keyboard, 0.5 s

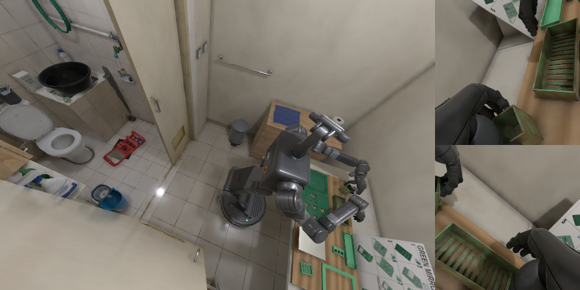R 991 1006 146, -1 100 0, 94 1 -34, 87, tips 15 -3 125, 21 98 126, 4 99 125, -12 99 122, -28 100 105. L 1119 1032 316, 0 100 0, -38 0 92, 45, tips 15 -14 124, 21 -74 125, 4 -75 125, -12 -72 122, -28 -90 109. Base. Camera 1964, 8 84 54, 100 -9 0

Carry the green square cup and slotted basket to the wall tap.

R> d18 f13 w24 z2 L> a1 r39 w4 k1 q2 l1 x17 thumb 2 -17 -4 index -1 10 -2 middle 0 6 -1 ring 0 1 -1 little 0 2 0
